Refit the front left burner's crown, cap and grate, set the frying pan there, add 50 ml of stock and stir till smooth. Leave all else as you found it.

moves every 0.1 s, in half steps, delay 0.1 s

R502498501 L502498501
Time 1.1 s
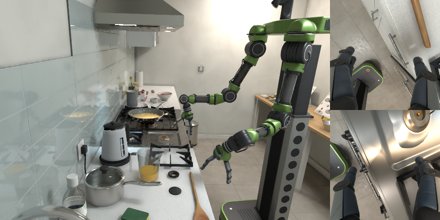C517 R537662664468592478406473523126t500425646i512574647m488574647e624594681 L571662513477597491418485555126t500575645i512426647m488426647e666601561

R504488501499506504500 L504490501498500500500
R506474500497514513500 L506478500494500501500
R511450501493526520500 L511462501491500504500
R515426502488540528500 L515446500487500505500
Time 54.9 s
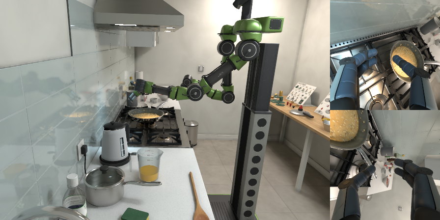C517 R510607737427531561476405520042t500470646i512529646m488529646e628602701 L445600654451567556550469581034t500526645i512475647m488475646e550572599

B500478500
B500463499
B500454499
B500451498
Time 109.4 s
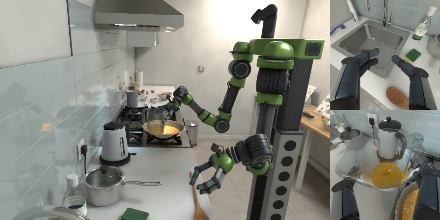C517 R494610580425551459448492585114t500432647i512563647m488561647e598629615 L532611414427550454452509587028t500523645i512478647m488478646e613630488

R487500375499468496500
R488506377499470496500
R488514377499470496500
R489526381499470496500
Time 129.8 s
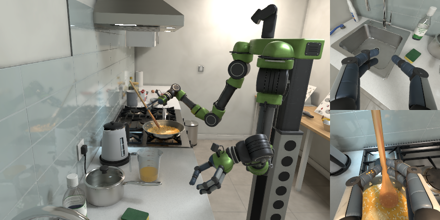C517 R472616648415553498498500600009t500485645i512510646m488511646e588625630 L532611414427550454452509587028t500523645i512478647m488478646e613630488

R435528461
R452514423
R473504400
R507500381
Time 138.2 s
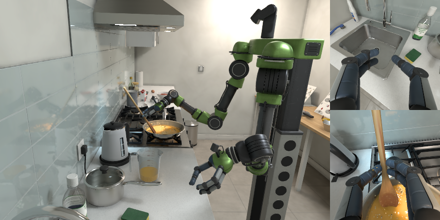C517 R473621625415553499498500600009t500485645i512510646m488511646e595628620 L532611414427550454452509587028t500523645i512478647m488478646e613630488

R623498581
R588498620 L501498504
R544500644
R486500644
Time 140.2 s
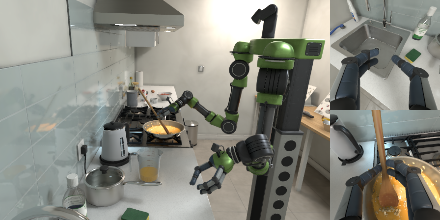C517 R495621624415553498498500600008t500485645i512510646m488511646e612631615 L532611414427550454452509587028t500523645i512478647m488478646e613630488

R529500647
R506500614
R500498568
hold
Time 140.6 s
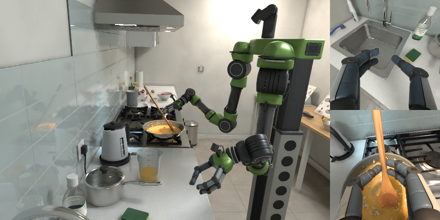C517 R500622646415553498497500600008t500485645i512510646m488511646e609631619 L532611414427550454452510587028t500523645i512478647m488478646e613630488

hold
hold
hold
hold
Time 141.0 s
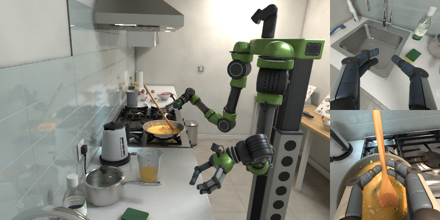C517 R500621646415553498498500600008t500485645i512510646m488511646e609631620 L532611414427550454452509587028t500523645i512478647m488478646e613630488

hold
hold
R471498540
R434498574
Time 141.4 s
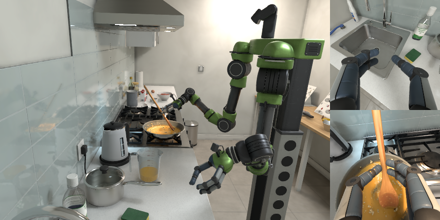C517 R500621647415553498498500600008t500485645i512510646m488511646e609631620 L532611414427550454452509587028t500523645i512478647m488478646e613630488

R392498581
R368500556
R369498496
R387498437
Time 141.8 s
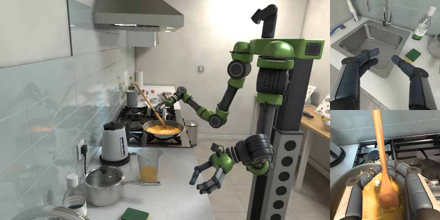C517 R480622657415553498498500600008t500485645i512510646m488511646e592626631 L532611414427550454452510587028t500523645i512478647m488478646e613630488

R443496388
R501496366
R567496374
R612498402
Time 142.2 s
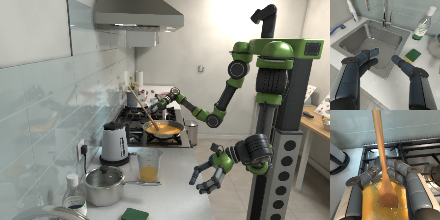C517 R475621639415553499498500600009t500485645i512510646m488511646e594628624 L532611414427550454452509587028t500523645i512478647m488478646e613630488

R640498451
R645498501
R609500557
R556500593
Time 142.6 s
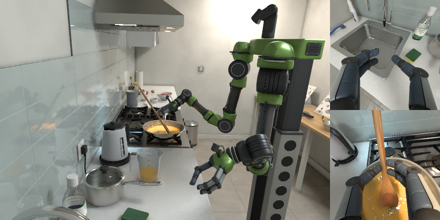C517 R495621634415553499498500600008t500485645i512510646m488511646e608631618 L532611414427550454452509587028t500523645i512478647m488478646e613630488

R475500591
R410500560
R373500505
R370498452
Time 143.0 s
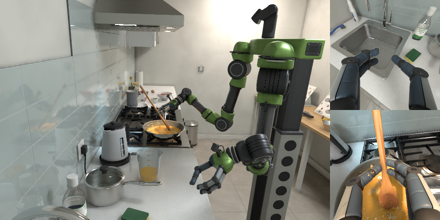C517 R490622646415553498498500600008t500485645i512510646m488511646e605630622 L532611414427550454452509587028t500523645i512478647m488478646e613630488

R399496402
R438496369
R500496362
R558498376
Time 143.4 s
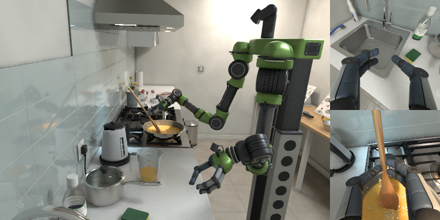C517 R474622631415553498498500600008t500485645i512510646m488511646e595628623 L532611414427550454452510587028t500523645i512478647m488478646e613630488

R608498428
R633498487
R629498552
R606500601500500500500
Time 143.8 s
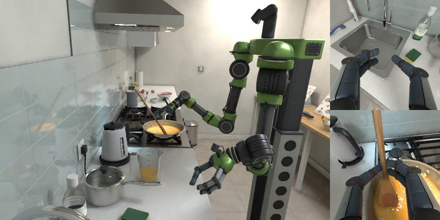C517 R490621621415553499498500600008t500485645i512510646m488511646e608631616 L532611414427550454452509587028t500523645i512478647m488478646e613630488

R563500635
R520500654
R472500653
R432498641
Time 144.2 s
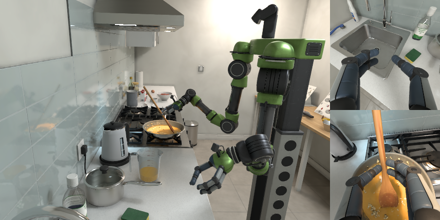C517 R500621641415553498498500600008t500485645i512510646m488511646e613631616 L532611414427550454452509587028t500523645i512478647m488478646e613630488

R395498609
R370496572
R356496519
R355496472
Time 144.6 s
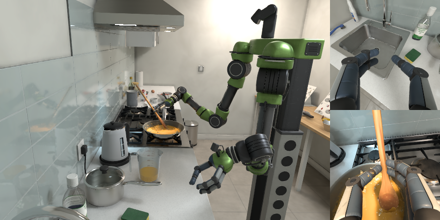C517 R483622658415553498498500600009t500485645i512510646m488511646e596628629 L532611414427550454452510587028t500523645i512478647m488478646e613630488

R375496422
R403496384
R446496357
R488496344
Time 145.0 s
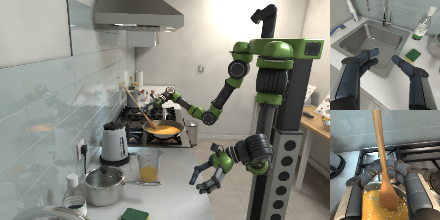C517 R462622643416553499498500600008t500485645i512510646m488511646e582623629 L532611414427550454452510587028t500523645i512478647m488478646e613630488

R539498350
R580498367
R617500407
R639498453
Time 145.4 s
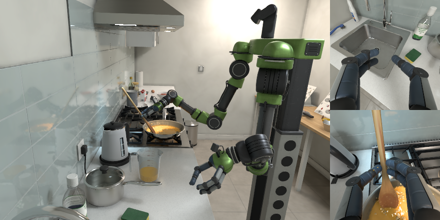C517 R468621623415553499499499600008t500485645i512510646m488511646e589627621 L532611414427550454452509587028t500523645i512478647m488478646e613630488

R638500517
R617498574
R568500617
R515500641
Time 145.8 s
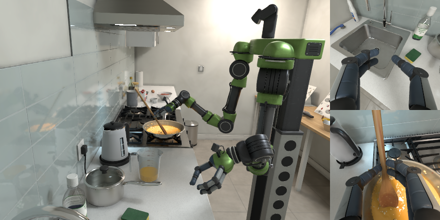C517 R489621625415553499498499600008t500485645i512510646m488511646e607631617 L532611414427550454452509587028t500523645i512478647m488478646e613630488

R456500639
R419498621
R428498582
R457496544
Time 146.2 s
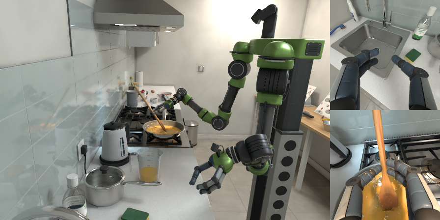C517 R481622647415553498498500600008t500485645i512510646m488511646e596628626 L532611414427550454452510587028t500523645i512478647m488478646e613630488

R487496516
hold
hold
hold
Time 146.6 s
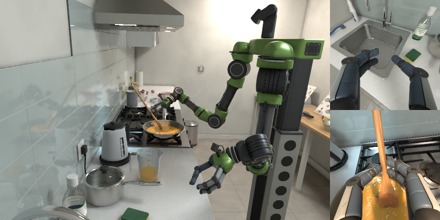C517 R479621649415553499498500600008t500485645i512510646m488511646e594627628 L532611414427550454452509587028t500523645i512478647m488478646e613630488

hold
hold
R502500500
R502500500
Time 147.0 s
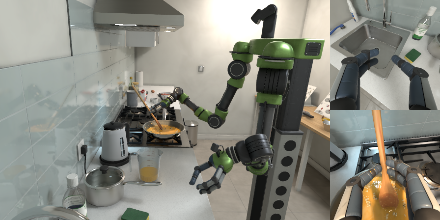C517 R479621649415553499498500600008t500485645i512510646m488511646e594627628 L532611414427550454452510587028t500523645i512478647m488478646e613630488

hold
hold
hold
hold
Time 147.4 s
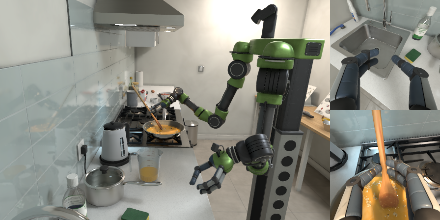C517 R479622649415553499498500600008t500485645i512510646m488511646e594627627 L532611414427550454452509587028t500523645i512478647m488478646e613630488

hold
hold
hold
R452498500
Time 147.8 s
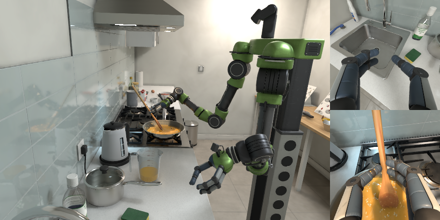C517 R479622649415553499498500600008t500485645i512510646m488511646e594627628 L532611414427550454452509587028t500523645i512478647m488478646e613630488

R407496492498500500500
R390496457
R418498419
R493498405
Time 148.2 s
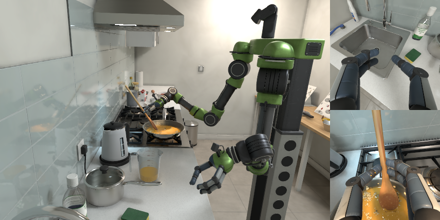C517 R466622646415553498498500600008t500485645i512510646m488511646e586624630 L532611414427550454452510587028t500523645i512478647m488478646e613630488

R568496417
R623496465
R642496516
R626498574
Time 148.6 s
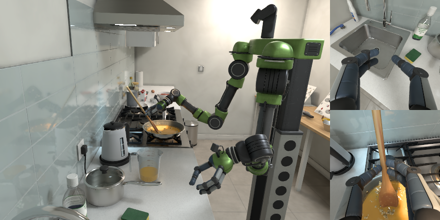C517 R475621635415553499498500600008t500485645i512510646m488511646e592627624 L532611414427550454452509587028t500523645i512478647m488478646e613630488

R590500612
R523502626
R462502619
R406500571
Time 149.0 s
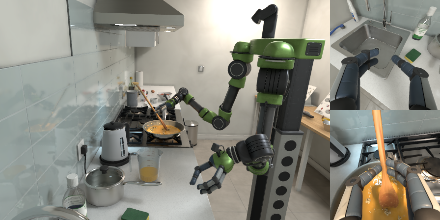C517 R486622653415553498498501600008t500485645i512510646m488511646e597628627 L532611414427550454452509587028t500523645i512478647m488478646e613630488

R380498514
R381496445
R402494397
R443496362
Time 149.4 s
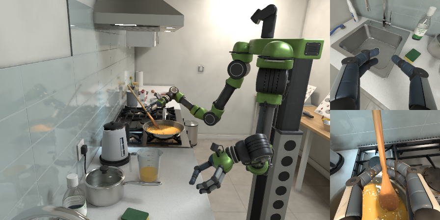C517 R469622653415553498498501600008t500485645i512510646m488511646e587624632 L532611414427550454452510587028t500523645i512478647m488478646e613630488

R484496345
R534498347
R575496364
R613498398
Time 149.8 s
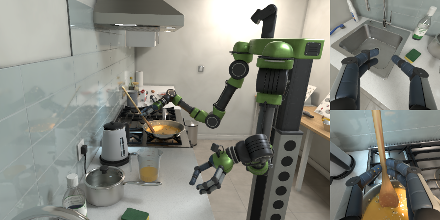C517 R468622626415553499498500600008t500485645i512510646m488511646e591627622 L532611414427550454452509587028t500523645i512478647m488478646e613630488

R639498436
R650498489
R646498538
R623498587
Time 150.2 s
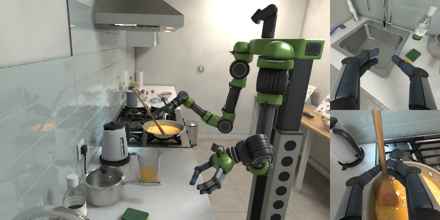C517 R488621619415553499499500600008t500485645i512510646m488511646e606631617 L532611414427550454452509587028t500523645i512478647m488478646e613630488

R590500622t500519491m500485493
R545500646
R501502654
R454500646
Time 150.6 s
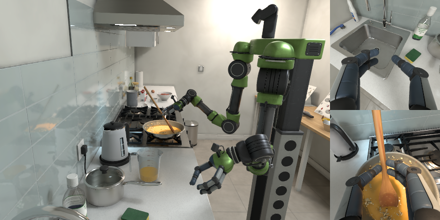C517 R501621638415553498498501600008t500485645i512510646m488511646e614631615 L532611414427550454452509587028t500523645i512478647m488478646e613630488

R414500627
R381498583
R362496534
R367496471
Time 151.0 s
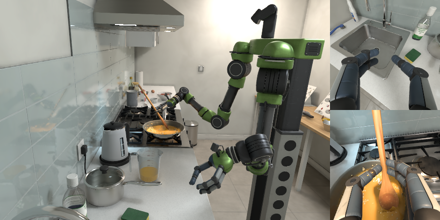C517 R487622656415553498498501600008t500485645i512510646m488511646e599629627 L532611414427550454452510587028t500523645i512478647m488478646e613630488

R387496419
R432496375
R480496353
R535496353
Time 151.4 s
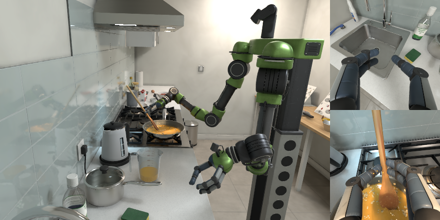C517 R469622641415553498498500600008t500485645i512510646m488511646e589626627 L532611414427550454452510587028t500523645i512478647m488478646e613630488

R581496369
R618498404
R639498447
R636498507
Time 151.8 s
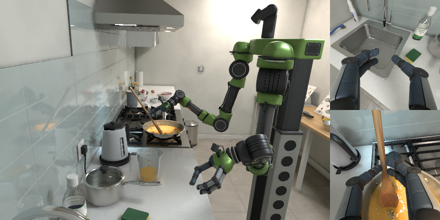C517 R482621624415553499499500600008t500485645i512510646m488511646e600630619 L532611414427550454452509587028t500523645i512478647m488478646e613630488

R610498559
R540500593
R465502599
R400502568
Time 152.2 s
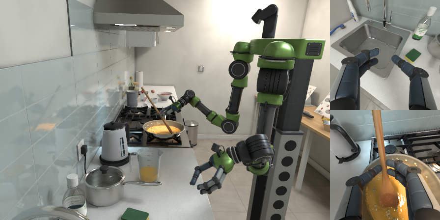C517 R497621632415553498498500600008t500485645i512510646m488511646e613631615 L532611414427550454452509587028t500523645i512478647m488478646e613630488

R368500523
R367498463
R388494423
R430494425
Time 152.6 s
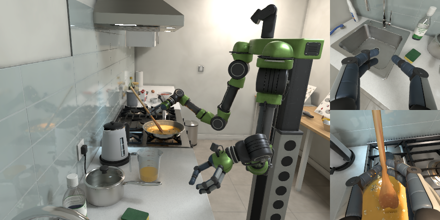C517 R476622635415553498498501600008t500485645i512510646m488511646e597629623 L532611414427550454452510587028t500523645i512478647m488478646e613630488

R466494453
hold
hold
hold
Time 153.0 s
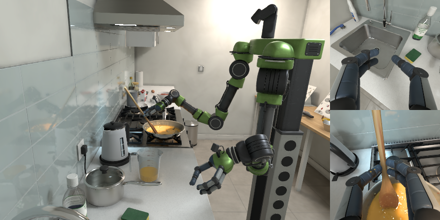C517 R470621627415553498498500600008t500485645i512510646m488511646e592627622 L532611414427550454452509587028t500523645i512478647m488478646e613630488

hold
hold
hold
hold
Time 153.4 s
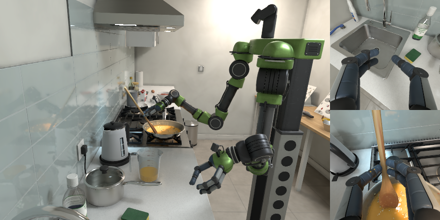C517 R470621627415553498498500600008t500485645i512510646m488511646e592627622 L532611414427550454452509587028t500523645i512478647m488478646e613630488

hold
hold
hold
hold
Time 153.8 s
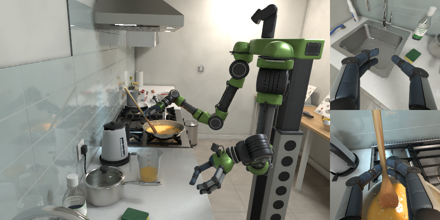C517 R470621627415553498498500600008t500485645i512510646m488511646e592627622 L532611414427550454452509587028t500523645i512478647m488478646e613630488

hold
hold
hold
hold
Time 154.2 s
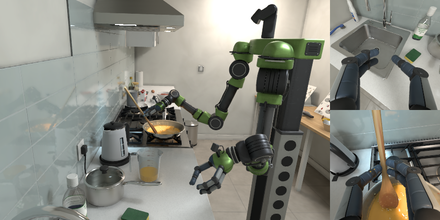C517 R470621627415553498498500600008t500485645i512510646m488511646e592627622 L532611414427550454452509587028t500523645i512478647m488478646e613630488

hold
hold
hold
R530500462500498500500
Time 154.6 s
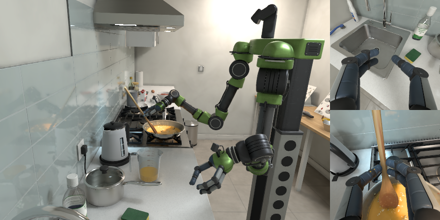C517 R470621627415553498498500600008t500485645i512510646m488511646e592627622 L532611414427550454452509587028t500523645i512478647m488478646e613630488

R559502432
R601502444
R625498489
R627498553
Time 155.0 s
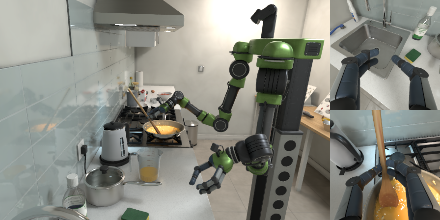C517 R482622619415553498497500600008t500485645i512510646m488511646e604630617 L532611414427550454452509587028t500523645i512478647m488478646e613630488

R608498601
R567500636
R526502652
R476500652
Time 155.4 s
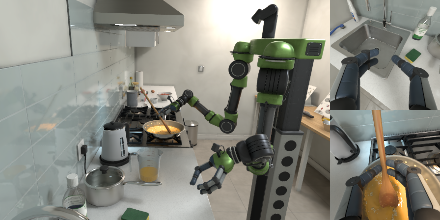C517 R495622637415553497497501600008t500485645i512510646m488511646e609631618 L532611414427550454452509587028t500523645i512478647m488478646e613630488

R436500640
R396496604
R371496563
R359496504
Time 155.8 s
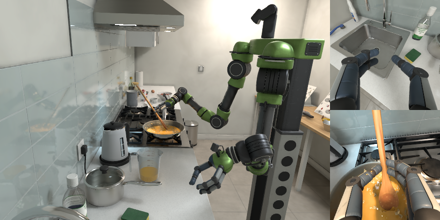C517 R481622656415553497497501600008t500485645i512510646m488511646e593627630 L532611414427550454452510587028t500523645i512478647m488478646e613630488

R364496452
R391496402
R426496368
R477496349
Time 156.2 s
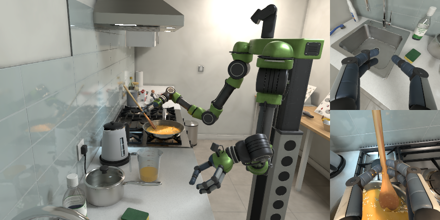C517 R463622648416553497497501600008t500485645i512510646m488511646e583623632 L532611414427550454452510587028t500523645i512478647m488478646e613630488

R521496346
R571496365500500502500
R609498392
R635498439
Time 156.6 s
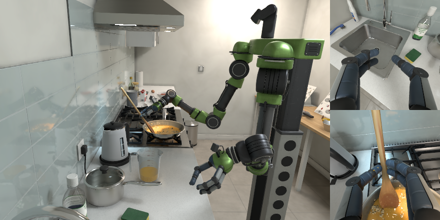C517 R469622622415553498498500600008t500485645i512510646m488511646e592628620 L532611414427550454452509587028t500523645i512478647m488478646e613630488

R647500488
R639500544
R617500590
R575500628
